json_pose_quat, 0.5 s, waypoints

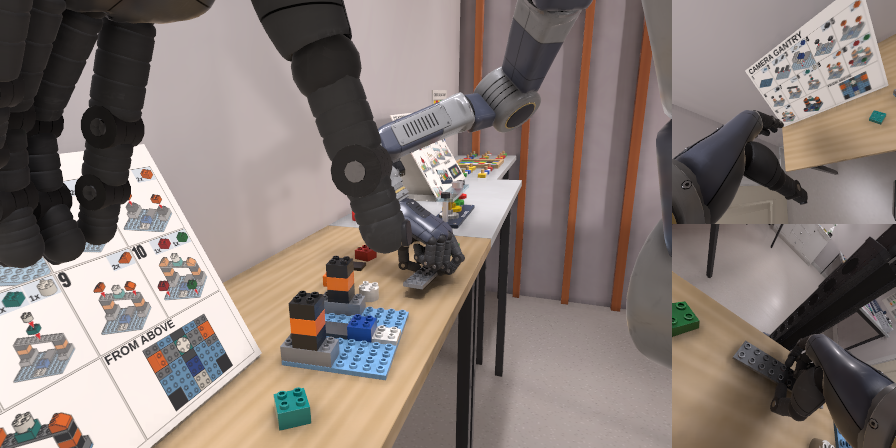R 275 -259 10, 0 0 -100, -95 30 0, 15, tips 17 25 106, 17 67 107, 6 43 71, -10 40 62, -21 40 57. L 349 310 259, 0 0 -100, -100 0 0, 96, tips 15 12 123, 21 -106 124, 4 -106 125, -13 -107 122, -28 -104 102. Base. Camera 276 452 296, 21 -94 -26, -98 -20 -5
{"right": {"position": [0.275, -0.259, 0.010], "rotation": [0.001, -0.593, 0.806, 0.001], "gripper": 0.015, "thumb": [0.017, 0.025, 0.106], "index": [0.017, 0.067, 0.107], "middle": [0.006, 0.043, 0.071], "ring": [-0.010, 0.040, 0.062], "little": [-0.021, 0.040, 0.057]}, "left": {"position": [0.349, 0.310, 0.259], "rotation": [0.001, 0.707, -0.707, -0.001], "gripper": 0.096, "thumb": [0.015, 0.012, 0.123], "index": [0.021, -0.106, 0.124], "middle": [0.004, -0.106, 0.125], "ring": [-0.013, -0.107, 0.122], "little": [-0.028, -0.104, 0.102]}, "base": [0.000, 0.000, 0.000]}

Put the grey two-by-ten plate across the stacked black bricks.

{"right": {"position": [0.288, -0.240, 0.058], "rotation": [0.000, -0.463, 0.886, 0.000], "gripper": 0.001, "thumb": [0.017, 0.030, 0.104], "index": [0.018, 0.059, 0.105], "middle": [0.006, 0.043, 0.065], "ring": [-0.010, 0.041, 0.058], "little": [-0.021, 0.040, 0.053]}, "left": {"position": [0.349, 0.310, 0.260], "rotation": [0.001, 0.707, -0.707, 0.000]}}
